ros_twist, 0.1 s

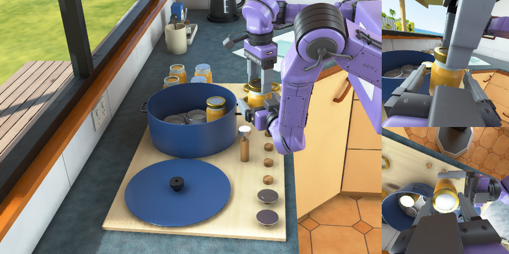R 406 -16 245, 0 0 -100, -46 89 1, 61. L 410 -22 186, 31 -95 0, -95 -31 0, 94. Base. Camera 481 1163 817, 9 -85 -51, -100 -7 -6

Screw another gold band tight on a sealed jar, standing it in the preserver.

right_twist: {linear: {x: 0.000, y: 0.000, z: 0.000}, angular: {x: 0.00, y: 0.00, z: 0.00}}
right_gripper: {position: 0.050}
left_twist: {linear: {x: 0.000, y: 0.000, z: 0.000}, angular: {x: 0.00, y: 0.00, z: 0.00}}
left_gripper: {position: 0.054}
cmd_vel: {linear: {x: 0.000, y: 0.000}, angular: {z: 0.00}}
